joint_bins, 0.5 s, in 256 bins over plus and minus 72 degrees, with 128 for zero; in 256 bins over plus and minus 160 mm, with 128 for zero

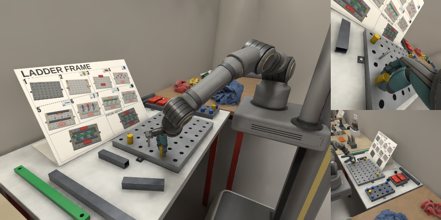R joints -75 70 -18 53 -18 74 120, 353 427 26, 0 -1 -100, 70 -71 0, 17, tips 12 24 104, 20 54 105, 5 54 105. Torso joints 592. Base. Camera 89 883 388, 46 -81 -37, -86 -50 3

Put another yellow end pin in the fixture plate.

128 128 128 128 128 128 128 103 127 112 131 128 138 129 129 140 130 128 128 128 128
